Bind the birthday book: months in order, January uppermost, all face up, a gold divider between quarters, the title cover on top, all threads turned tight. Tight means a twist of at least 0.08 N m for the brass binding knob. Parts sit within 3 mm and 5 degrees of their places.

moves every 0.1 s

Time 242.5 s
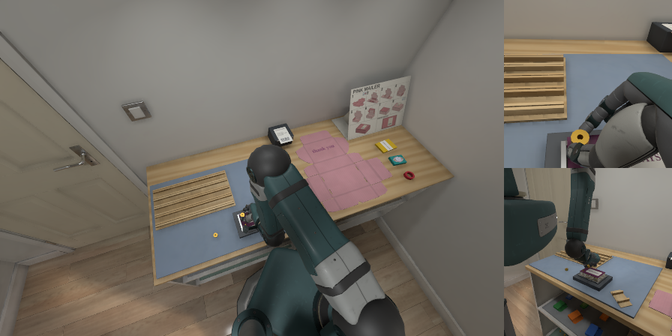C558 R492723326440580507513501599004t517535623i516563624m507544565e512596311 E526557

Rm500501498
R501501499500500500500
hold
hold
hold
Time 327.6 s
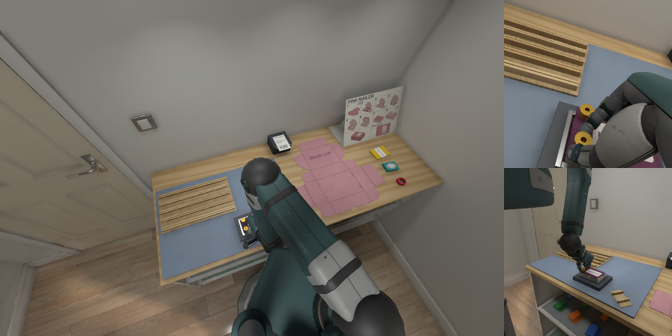C558 R495739315453589499497499600005t516534624i515563625m507544565e508608311 E526557

R508503497499522524500t500501500i501498500m500500501
R504501498500506506500t499499500i500501500
R499499500500489487500t499497500i500502500
R497497502501476473500t499496500i500502500
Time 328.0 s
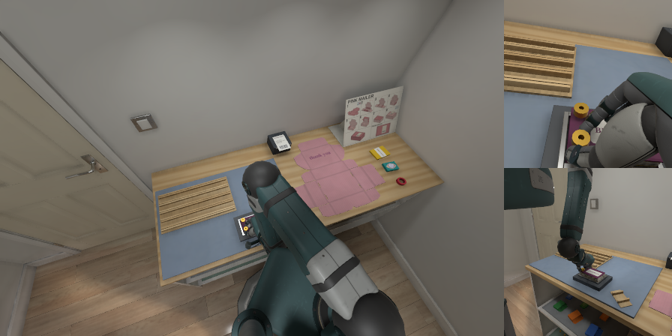C558 R496739315454589499497499600009t516532624i516566626m507544566e508613311 E526557

R495496502505466467500
R494497500509459467500t500497500m500500501
R494498498514455470500t500498500m500500504
R494499497518454473500i500499500m500500506
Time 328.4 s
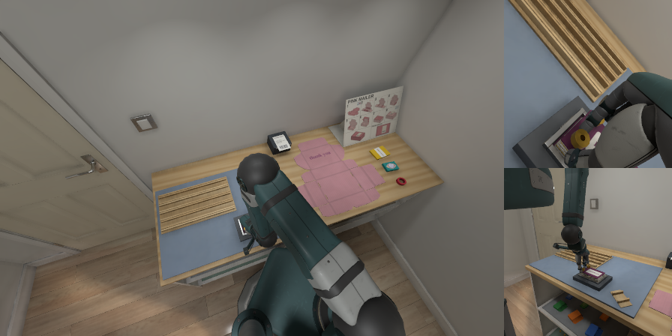C558 R495739315502600503438499578012t516528624i516567626m507544568e506600308 E526557

R496500496523454476500i499499499m500500503
R498502494528456480500t499504500i499495499m499500505
R499503493532460484500t500504499i500495499
R500503493533467488500t500509498i501491498m499500500
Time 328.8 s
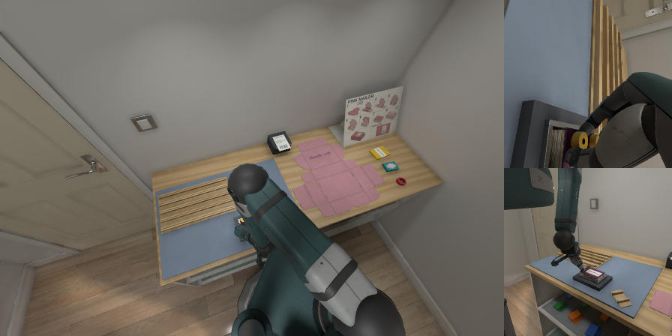C558 R495739315513585551403499526008t515531624i515563625m506543573e500606305 E526557

R501502495522480493500t501511496i502488496m500500497
R501501498507494498500t501512496i502486495
R500499502489510504500m500500497
R500498504475523508500t501512497m500500497
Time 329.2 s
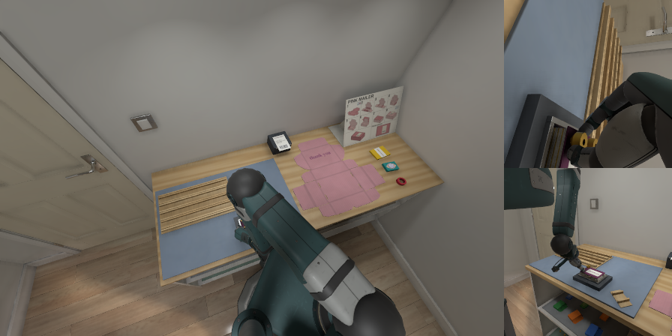C558 R495739315512585552403499525005t515533623i516561624m506544570e499611304 E526557

R501497505469533512500m500500497
R502497506468540516500m500500497
R503499505472544520500i502487496m500500497
R505500504478546524500
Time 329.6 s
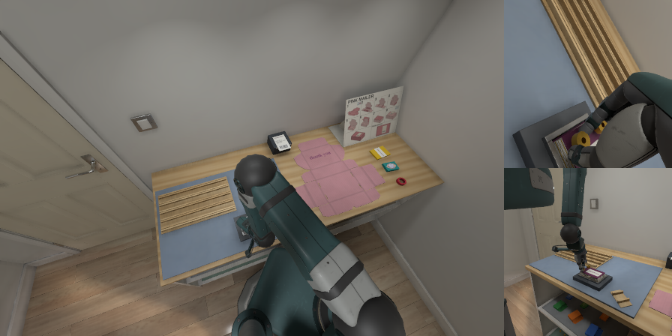C558 R495739315503600503436499577005t515534623i515562625m506544566e505600307 E526557

R506500502483546528500m500500497
R507502500487545531500
R507503498492542536500
R508504497496537537500m500501499
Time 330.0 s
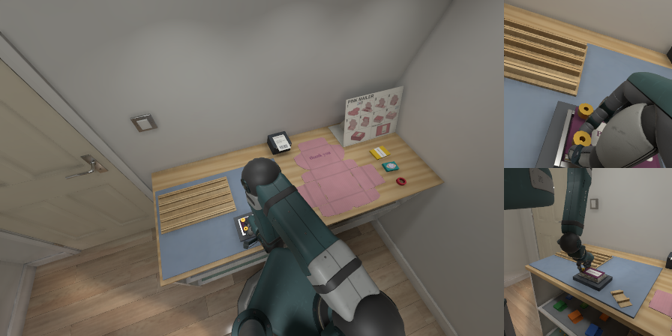C558 R495739315453588499497499600004t515534623i515562625m506544564e508608311 E526557

R506503497499522524500
hold
R502501499501501502500
hold
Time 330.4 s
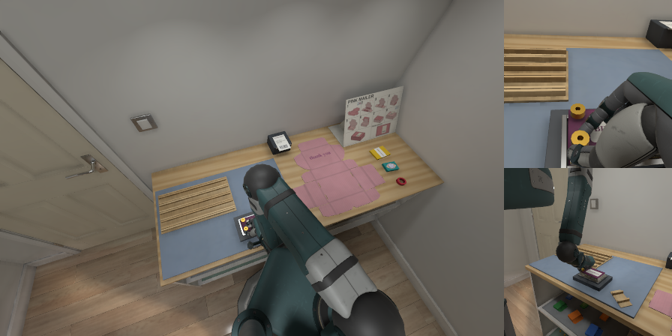C558 R496740315441580506510501599005t516534623i515562625m506545563e509617312 E526557

R501500499
Rt501508497i502490497
R501500499500499499500t500503499i500497499
R500500499500497496500t500499500i500501500
R498498500501487485500t500497500i500503500
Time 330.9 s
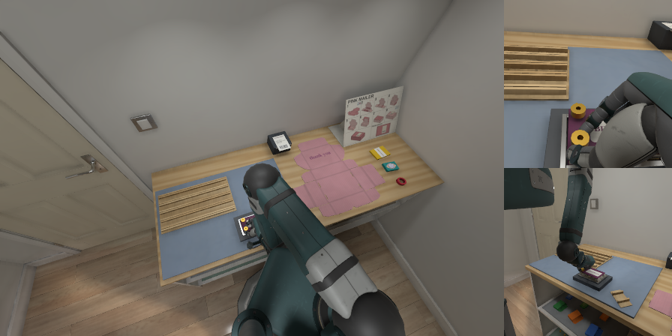C558 R496740315445584503506500600007t516533623i515564625m506545563e509616312 E526557

R496496501501475473500i500502500
R494496501505465467500
R493497500509458467500
R494498499514455470500
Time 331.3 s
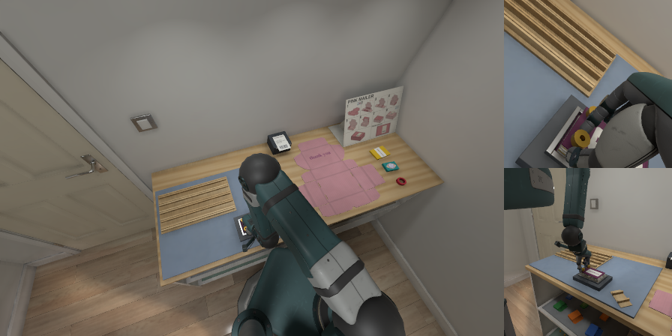C558 R495739315492600497452499588010t516531623i515566625m506545563e507602309 E526557

R495499497518454473500t500497501m500499508
R496500495523455477500
R497501494528456480500t499502501i500497501m500499510
R499503493532460484500i500499500
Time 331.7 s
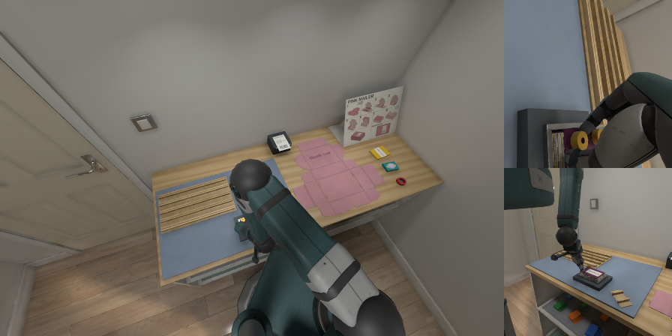C558 R495739315515591538408499538010t515529624i515565626m506543572e502603305 E526557

R500504493533467488500t500504499i500497499m500500503
R501502495522480493500t501509497i501491497m500500499
R501500498507494498500t501514496i502486496m500500497
R500499503489510504500t501515496i502485496
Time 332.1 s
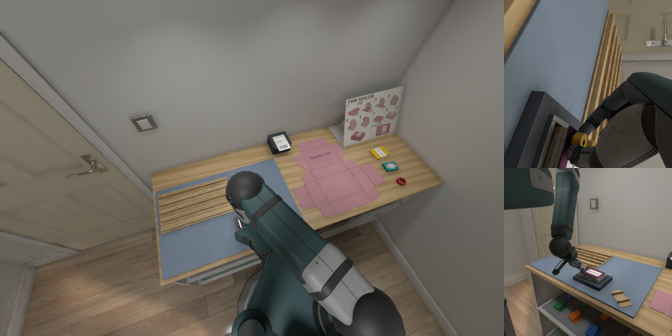C558 R495739314510579561401500517005t515534624i516562625m506543572e499613304 E526557

R499498505475523508500t501514496m500500497
R500497506469533512500m500500497
R502498507468540516500m500500497
R503499506472545520500t501512496i502488496m500500497
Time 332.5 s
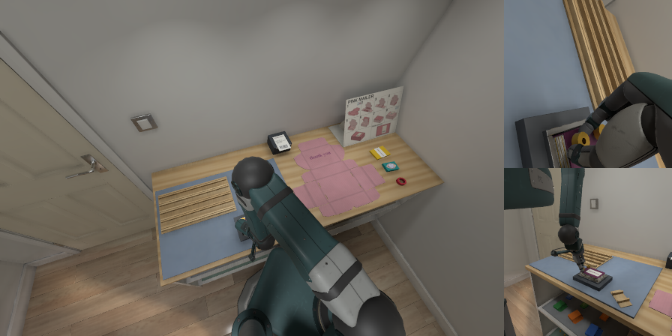C558 R495739315510599513423499564004t515534624i515562625m507543568e503601306 E526557

R505500504477546524500t501511497m500500497
R506501502483546528500t501510497i502489497m500500497
R507502501487545531500t501509497i502490497m500500497
R508503499491542536500i501490497
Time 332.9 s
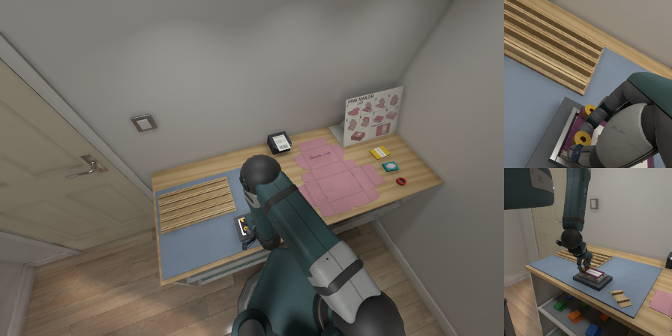C558 R495739316467594495483499598005t515534624i516562625m507544565e507604310 E526557

R508504497496537537500t501508498m500501498
R506503497499522524500
R504501498500507509500
R502501499
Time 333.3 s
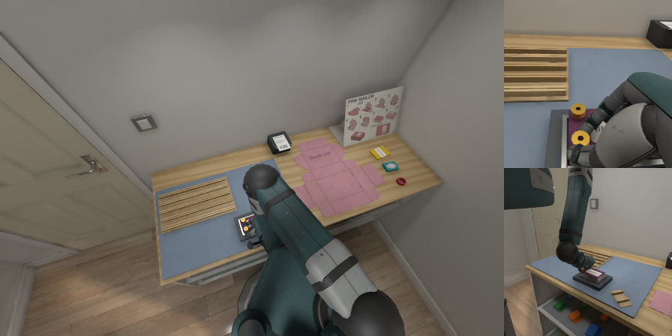C558 R496740315441581505510501599005t516534624i515562625m507544563e509617312 E526557

hold
Rt500506498i501493498
Rt500502499i500498499
R501500499500497496500t500499500i500501500
R498499500500487484500t500497500i500503500
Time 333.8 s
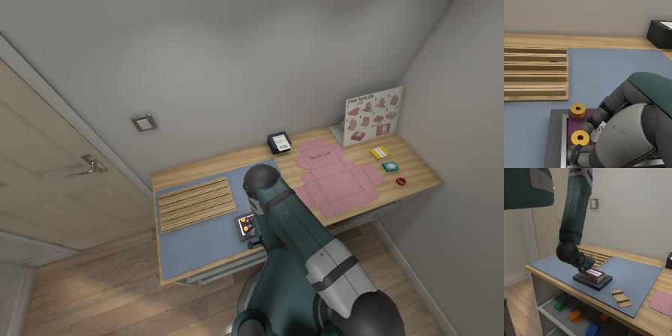C558 R496740315443582505509500600006t516533624i515563625m507544563e509616312 E526557

R496497501501475473500t500496500i500503500
R494497501505465467500t500497500
R493497500509458467500
R494497499514455470500
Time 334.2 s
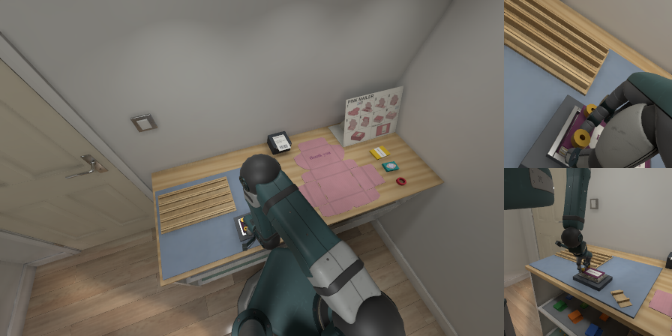C558 R496739315486599495460499592011t516530624i515567625m507544563e507602309 E526557

R495499497518454473500i500501500m499499511
R496500495523454477500t500498500i500499500m500499508
R497501494528456480500t499502500i500497500m500500509
R499503494532460484500
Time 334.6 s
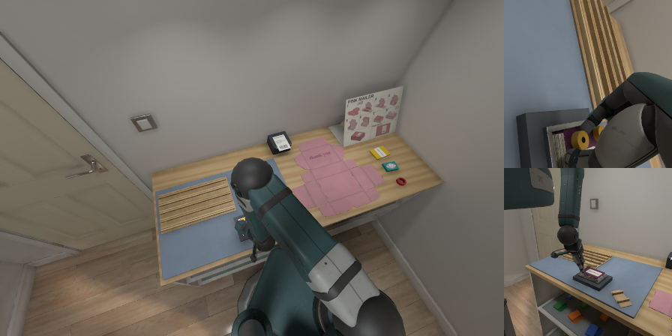C558 R495739315515594531411499545011t516529624i515566625m507543572e502603305 E526557

R500504493533467488500t500503500i500496500
R501502495523480494500t500499500i499500500
R501500498507494498500t501504499i501495499
R500499502488510503500t501510497i502490497m500500497
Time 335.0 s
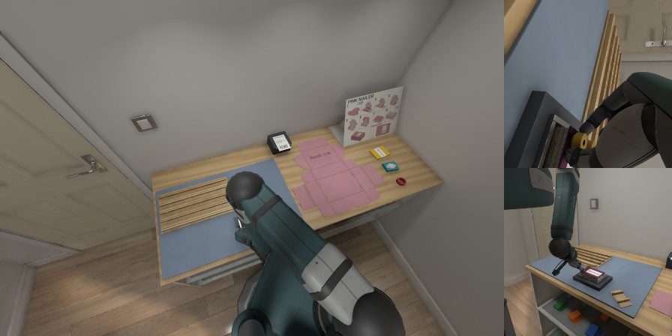C558 R495739315509577563401500515008t515531624i515564625m507544574e499613304 E526557

R499498505475523508500t501515496i502485496
R500498506469533512500m500500497
R501498507469540516500m500500497
R503499506473544520500i502487495m500500497
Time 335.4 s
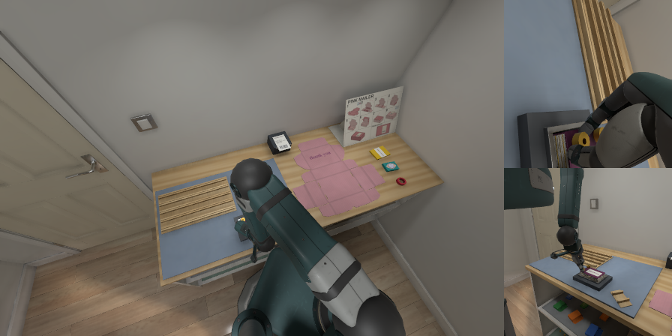C558 R495739315512597520418499558005t515534624i515562625m507544570e503601306 E526557

R505500505477546524500m500500497
R506501502482546528500t501511497i502488496m500500497
R508502500487545531500
R508503498492542536500t501512496i502487496m500500497
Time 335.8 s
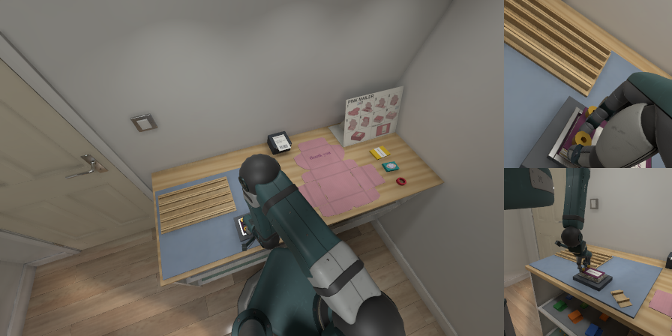C558 R495739315474596494475499597005t515534624i515563625m507544567e508604310 E526557

R508504497496537537500t501509497i502490497
R506503498499522524500t500503499i500496499m500500501
R503501499500505506500t500499500i500501500
R499499500501489487500t500497500i500503500
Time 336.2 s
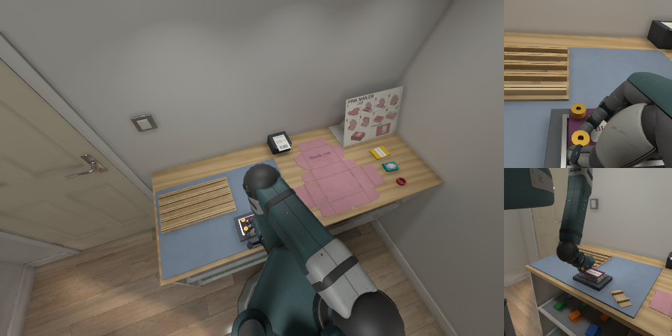C558 R496740315443582505508500600006t515533624i516563625m507544566e509616312 E526557

R496497501501475473500
R494496501505465467500i500501500
R494497500509458467500t500499500
R494498499514455469500t500498500m500500501
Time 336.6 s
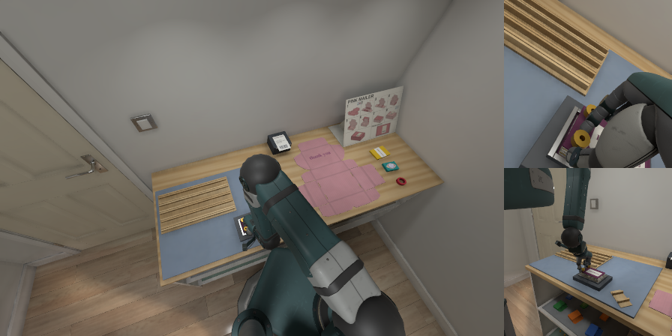C558 R496739315485599495461499592010t515531624i516566625m507544567e507602309 E526557

R495499497518454473500t500499500i500498500
R496500495523454477500
R497501494528456480500t500502501i500496500m499499507
R499503493532460484500t500500501i500499500
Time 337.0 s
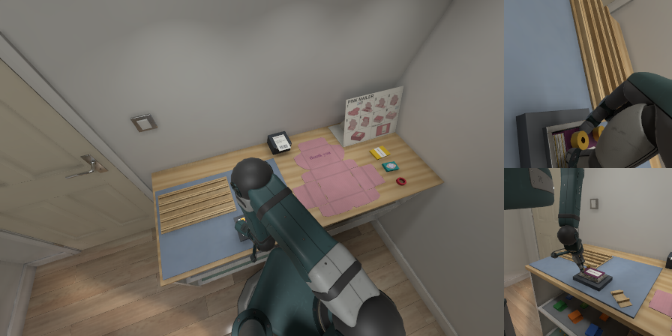C558 R495739315515594531411499545010t515530624i516565625m507544569e502603305 E526557

R501504493533467488500t500504499i500495499m500500504
R501502495523480493500t501509497i501491497m500500498
R500500498507494498500
R500499502489510503500t501511496i502488496m500500497
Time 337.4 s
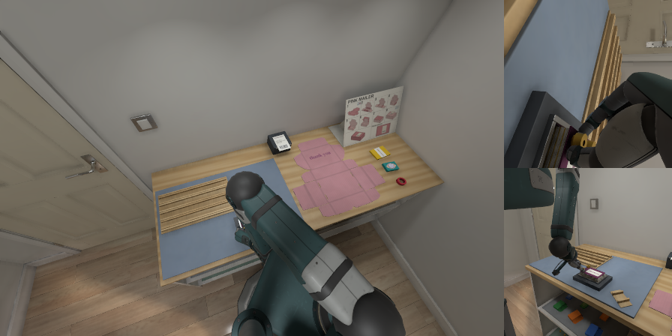C558 R495739314509577563401500514005t516533623i516562625m506543571e498613304 E526557

R500498505475523508500t501511496m500500497
R500497506469533513500t501512496i502487496m500500497
R501497507468541517500m500500497
R503499506472545520500t500511497m500500497
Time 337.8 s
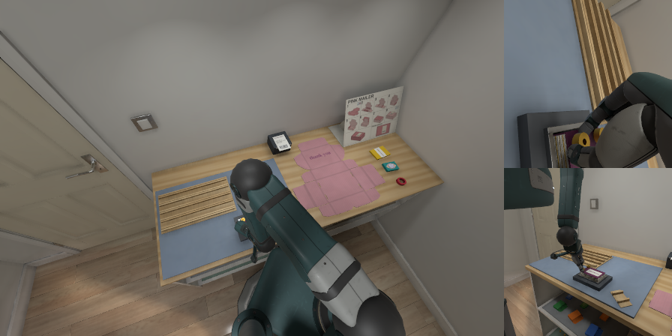C558 R495739315512597520418498558004t516534623i516562625m506543568e503601306 E526557

R505500505477546523500m500500497
R507501503482546527500
R508502501486546531500m500500497
R509503498491543536500
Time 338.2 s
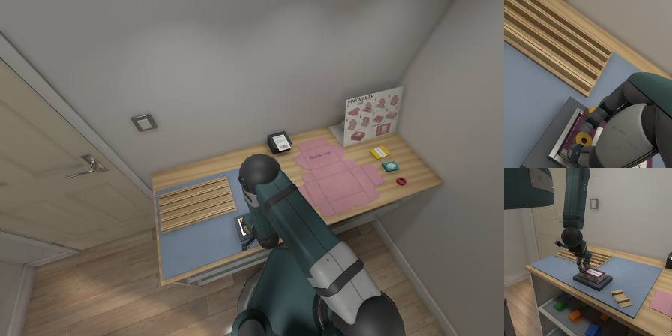C558 R495739316474596494474499597004t516534623i516562625m506543565e508604310 E526557

R510504497496537538500
R508503497499522525500m500501499
R505502498500508509500
hold
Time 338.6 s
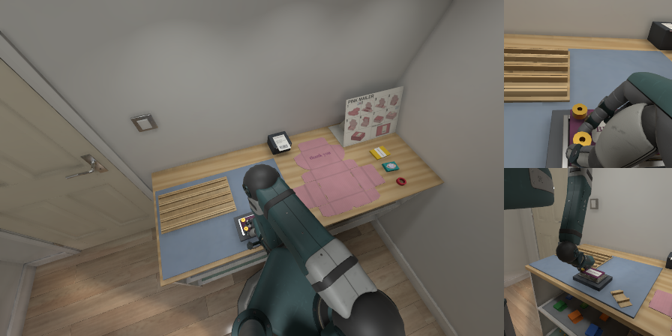C558 R496740316441581506509500600005t517533623i516561625m506544563e509617312 E526557

hold
Rt499506498i500494498
R502500499499498497500t499500500i500501500
R500498500500488485500t500498500i500502500
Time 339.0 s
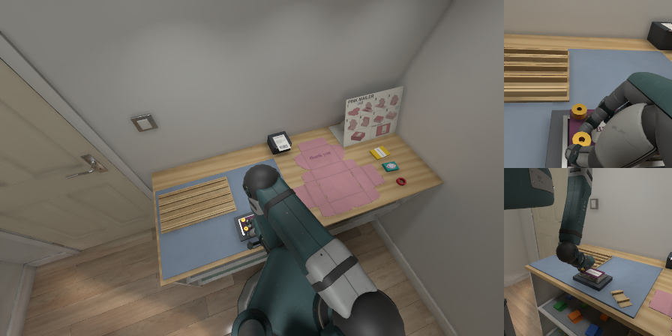C558 R496740316442582505508500600006t517532624i516562625m507544563e509617312 E526557

R497497501501475472500i500502500
R495497500504465466500
R494497499509459467500
R494497498514455470500
